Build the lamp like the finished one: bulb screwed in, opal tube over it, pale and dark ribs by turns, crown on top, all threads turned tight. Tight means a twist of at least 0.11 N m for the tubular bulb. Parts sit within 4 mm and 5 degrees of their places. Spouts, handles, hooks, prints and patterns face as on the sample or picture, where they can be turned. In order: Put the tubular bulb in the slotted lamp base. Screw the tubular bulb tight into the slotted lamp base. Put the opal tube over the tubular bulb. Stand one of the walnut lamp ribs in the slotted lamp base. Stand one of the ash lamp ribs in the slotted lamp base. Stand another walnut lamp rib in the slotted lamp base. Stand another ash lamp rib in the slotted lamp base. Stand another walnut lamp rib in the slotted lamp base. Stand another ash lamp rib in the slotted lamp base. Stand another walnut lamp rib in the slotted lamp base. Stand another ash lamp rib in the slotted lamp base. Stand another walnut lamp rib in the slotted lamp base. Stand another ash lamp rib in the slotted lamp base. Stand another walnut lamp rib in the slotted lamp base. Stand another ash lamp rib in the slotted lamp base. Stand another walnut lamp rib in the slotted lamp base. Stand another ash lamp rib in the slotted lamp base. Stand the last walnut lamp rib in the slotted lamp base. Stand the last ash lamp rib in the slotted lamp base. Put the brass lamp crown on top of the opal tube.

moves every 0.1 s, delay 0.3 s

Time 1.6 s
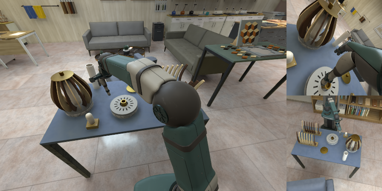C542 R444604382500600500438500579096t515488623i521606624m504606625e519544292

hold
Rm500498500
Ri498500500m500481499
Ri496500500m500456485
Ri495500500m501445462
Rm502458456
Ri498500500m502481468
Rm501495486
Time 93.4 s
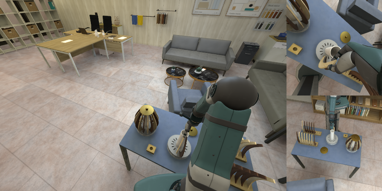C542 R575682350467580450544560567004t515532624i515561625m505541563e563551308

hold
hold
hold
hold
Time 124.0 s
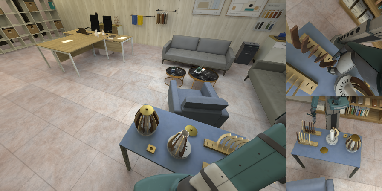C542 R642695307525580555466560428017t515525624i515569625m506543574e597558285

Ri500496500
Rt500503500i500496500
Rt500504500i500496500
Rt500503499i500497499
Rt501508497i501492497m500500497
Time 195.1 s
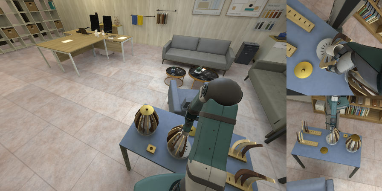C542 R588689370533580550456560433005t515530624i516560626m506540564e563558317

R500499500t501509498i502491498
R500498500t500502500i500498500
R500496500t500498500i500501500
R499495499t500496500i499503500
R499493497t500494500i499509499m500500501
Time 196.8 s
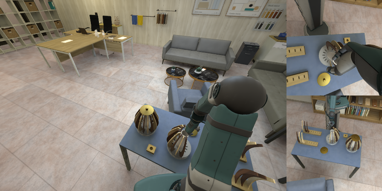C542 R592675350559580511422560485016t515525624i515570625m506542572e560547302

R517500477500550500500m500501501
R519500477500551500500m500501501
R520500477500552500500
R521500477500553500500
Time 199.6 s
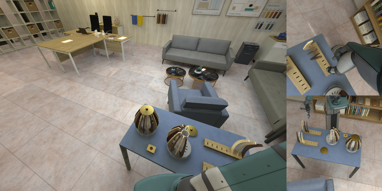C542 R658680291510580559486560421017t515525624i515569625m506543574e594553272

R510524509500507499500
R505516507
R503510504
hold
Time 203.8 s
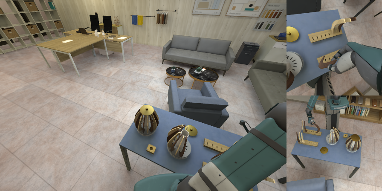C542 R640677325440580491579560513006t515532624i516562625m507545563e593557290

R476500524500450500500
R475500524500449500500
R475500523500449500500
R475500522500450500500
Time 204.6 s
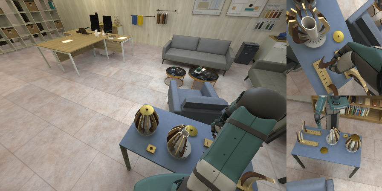C542 R622677343504580440495560580006t515532624i516562625m507545563e583557304

R476500518500451500500
R477500517500452500500
R477500517500452500500
R478500517500452500500
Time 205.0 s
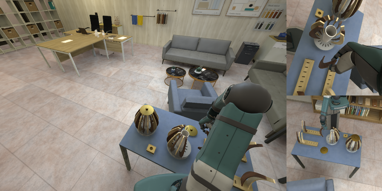C542 R613677352543580458444560557006t515532624i516562625m507545563e575556308

R480500516500454500500
R481501515500457500500
R480503512500462500500
R480505507500467500500
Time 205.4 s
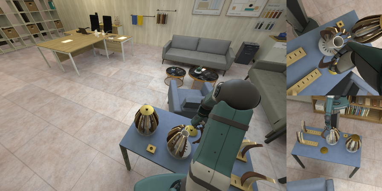C542 R604677361560580495421560507006t515532624i516562625m507545563e569555310

R479508501500474500500
R480510497500481500500
R485509496500489500500
R491506497499495500500
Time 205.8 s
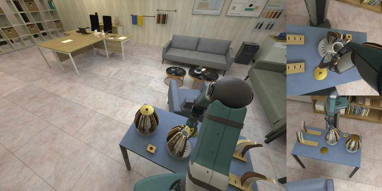C542 R596679367555580526428561466006t515532624i516562625m507545563e564554311

hold
R499501499500499500500t502512497
hold
hold
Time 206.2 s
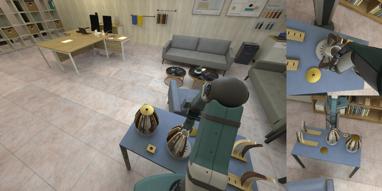C542 R590682366550580533434560456006t515532624i516562625m507545563e562554312

Rt502513496m499497500
hold
hold
Rm500498501
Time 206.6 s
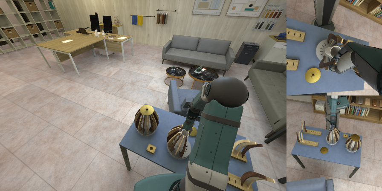C542 R590682365550580534434560455006t516532624i516562625m507545563e562554312

Rt501512496
hold
hold
hold
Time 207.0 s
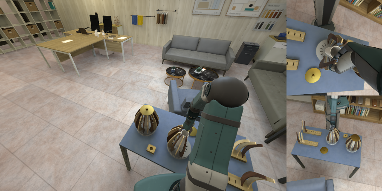C542 R590682365550580534434560455004t516532624i516562625m506541564e562554312

hold
hold
hold
hold
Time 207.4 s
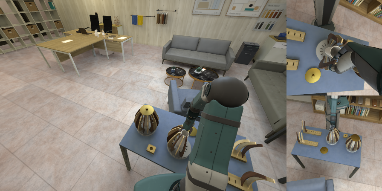C542 R590682365550580534434560455004t516532624i516562625m506541564e562554312

hold
R500501499
R500503499
R500503498
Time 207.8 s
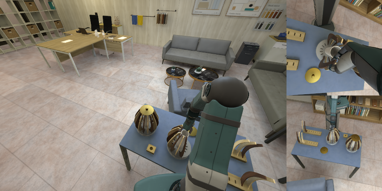C542 R590682365550580534434560455004t516532624i516562625m506541564e562554312

R500503499
R500503499500499500500
R500503499
R500503498
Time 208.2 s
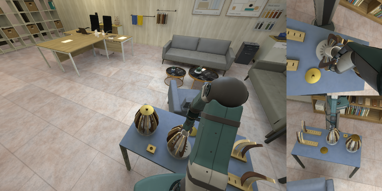C542 R590683365550580534434560455004t516532624i516562625m506541564e562554312

R499503499
R499502499
R499502499
hold
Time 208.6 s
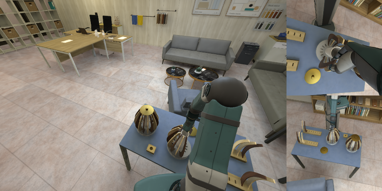C542 R590685364550580534434560455004t516532624i516562625m506541564e562555313

R500502500
R500502500
R501503501
R503503502
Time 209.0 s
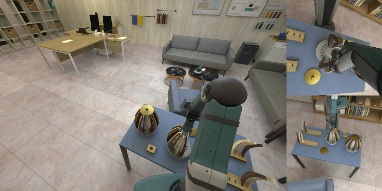C542 R589685364550580534434560455004t516532624i516562625m506541564e562555313

R504503503
R504503503
R504503502
R504503502
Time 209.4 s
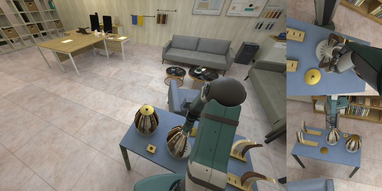C542 R590687365550580534434560455004t516532624i516562625m506541564e563556314

R503504503
R502505504500501500500
R501504503
R500502501
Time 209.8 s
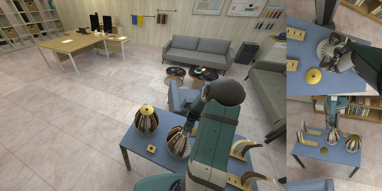C542 R592688366550580534434560455004t516532624i516562625m506541564e564557315

hold
hold
hold
R500499500t501507498i501493498
R500498500t500501500i500499500
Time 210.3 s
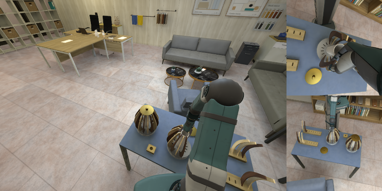C542 R592689367550580533434560455004t516532624i516561625m506541564e564558317

R500497500t500498500i500502500
R499495499t500496500i500504500
R498493498t500494500i500506500m500500502
R497489497i500506500m500502505
R495481495500502500500t499497500i499503500m500501506
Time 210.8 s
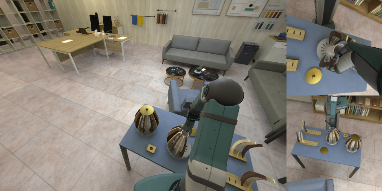C542 R592689367550580534434560455006t516530624i516563626m506541564e564558316

R495475492500506500500m500501506
R498476489500513500500m500500502
R503481487500521500500m500500502
R511489488500530500500m500501502
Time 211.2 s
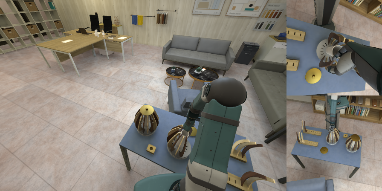C542 R591684365550580533433560456015t516525624i515569626m506542568e562555313

R518495487500538500500
R523499486500545500500
R526500485500550500500m500501502
R527500484500552500500
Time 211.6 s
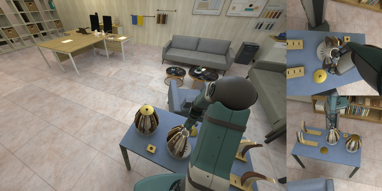C542 R592676360558580518424560477016t515525624i515569626m506541571e561550307

R528500485500553500500
R530500485500554500500m500501501
R531500485500555500500
R532500485500555500500
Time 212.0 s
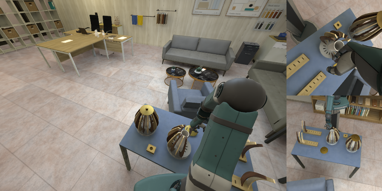C542 R603675352555580477427560531016t515525624i515569626m506543573e567551306

R532500486500555500500
R533500487500555500500
R533500486500555500500
R533500486500554500500
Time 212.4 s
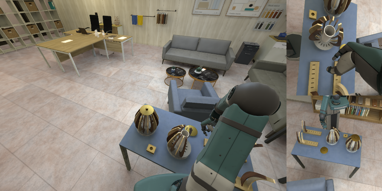C542 R614675344522580444471560574017t515525624i515569626m506543574e576554304

R532500486500554500500
R532500487500553499500
R533500488500553499500
R532500489500552499500
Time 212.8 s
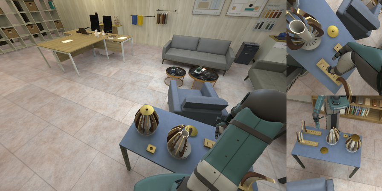C542 R626675338475579445533561572017t515525624i515569626m506543574e585557300

R531500490500551499500
R531500491500550499500
R530500492500549500500
R530500494500549500500
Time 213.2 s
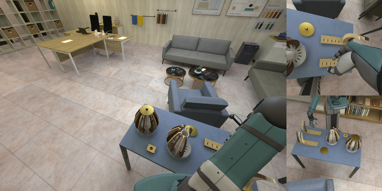C542 R639675335443580478574561529017t515525624i515569626m506543574e592559296

R530500495500548499500
R529500496500547499500
R529500498500546500500
R529500500500546500500
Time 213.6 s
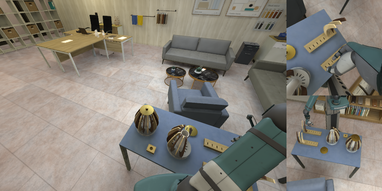C542 R652675333443580521575560472017t515525624i515569626m506543574e597562292

R529501501500545500500
R529503504500544500500
R529507507500543500500
R529513511500540499500
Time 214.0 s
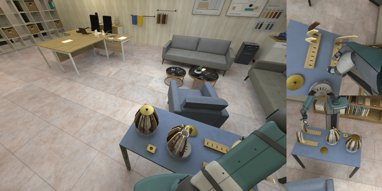C542 R665675333469580551541560431017t515525624i515569626m506543574e602565291

R528520514500535499500
R526527516500528500500
R522531517500521500500
R517530515500514499500
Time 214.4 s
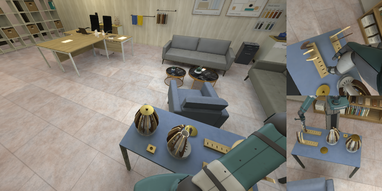C542 R679678336504580560494560420017t515525624i515569626m506543574e607573294

R511525512500509499500
R506516508
R503510505
hold
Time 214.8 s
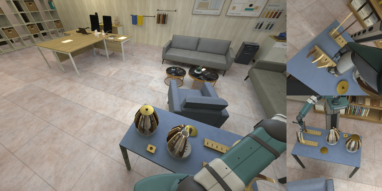C542 R689690342523580555468560426017t515525624i515569626m506543574e613590299

R500501501
hold
hold
Rt500505500i501494500
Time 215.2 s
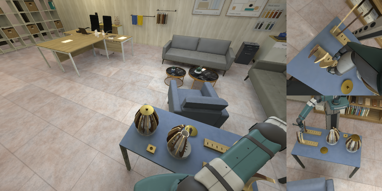C542 R691696345525580554466560428017t515525624i515569626m506543574e615596301

hold
Rt500505500i500493500
Rt500504500i500494500
Rt499504500i500494500
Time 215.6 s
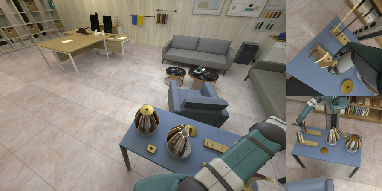C542 R691695345525580554466560428013t515527624i515567626m506543574e615596301

Rt500502499i501496499
Rt500507498i501492497m500500498
Rt501512496i502488495m500500497
Rt502514496i502488496m500500497
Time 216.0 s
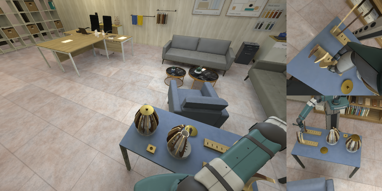C542 R691695345525580554466560428008t515530625i515562626m506543574e615596301

R500498500t502514496i502488496m500500497
R500495500m500500497
R500491500i502487496m500500497
R500487500m500500497
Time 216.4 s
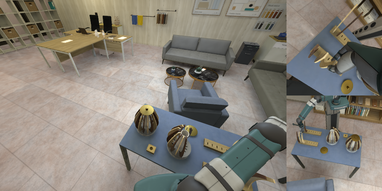C542 R691695345525580554466560428007t515530624i516560625m506544571e615596301

R500484500
R499482500500499500500m500500497
R499477500500497500500
R497473501500495500500m500500497
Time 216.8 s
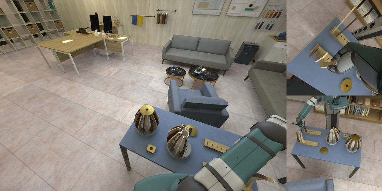C542 R691691345525580554466560428007t515530624i516560625m506544568e614594301

R494475501500489500500
R491480502500482500500
R488489503500475500500m500501498
R485495505500469500500
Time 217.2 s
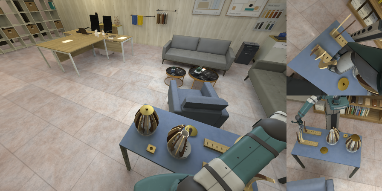C542 R690681345522580556470560426006t516531624i516560626m506544565e612588300

R482499505500463500500
R480500506500460500500
R479500507500458500500
R479499508500456500500
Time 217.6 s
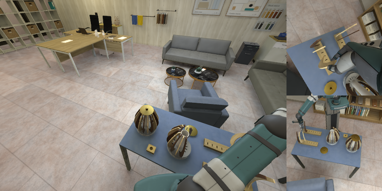C542 R684677347499580560501560420007t516531624i516560626m506545563e610582299

R479500509500455500500
R478500510500455500500
R478500509500455500500
R477500510500455500500
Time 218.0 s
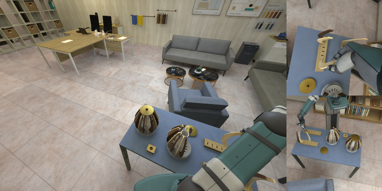C542 R674677350465580549547560436007t516531624i516560626m506545563e607579300

R477499510500454500500
R476499510500454500500
R475500511500453500500
R474500511500453500500
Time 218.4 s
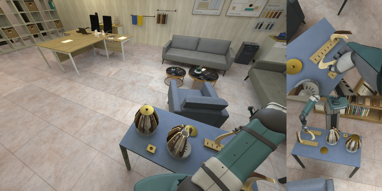C542 R663677353442580517577560478007t516531624i516560626m506545563e605578302

R473500511500452500500
R473500510500452500500
R473500509500451500500
R472500509500451501500
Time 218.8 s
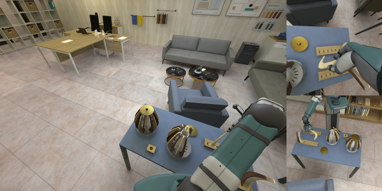C542 R653677355445580477574560531007t516531624i516560626m506545563e601576306

R471500508500451501500
R470499508500451500500
R470499507500451500500
R471499506500451500500
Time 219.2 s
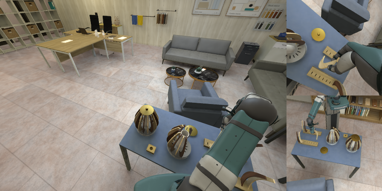C542 R642677358474580446535560572007t516531624i516560626m506545563e595573311

R471500505500451500500
R471500504500451500500
R469501503499451501500
R466501501499451501500
